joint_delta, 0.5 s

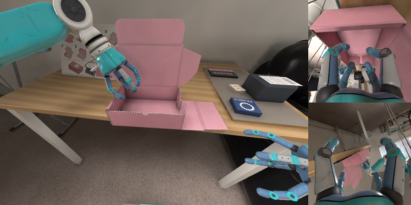R joints -8 65 -37 109 140 -33 -135, 279 -251 756, 30 87 -38, -26 46 85, 120, tips 0 -66 123, 66 0 123, 0 66 123, -66 0 123. L joints 45 32 -39 94 74 -84 -89, 459 93 848, -4 -49 -87, 77 54 -34, 43, tips 0 30 123, 40 0 125, 0 -26 123, -26 0 123. Torso joints 432. Base. Head 2 40. Camera 161 3 1034, 77 3 -64, 4 -100 0

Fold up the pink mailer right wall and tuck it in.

R562372451382453504522501t500500500i500500500m500501500r500500500 L603397312467288406671499t500498500i489500498m500499500r499500500 T501 B500500500
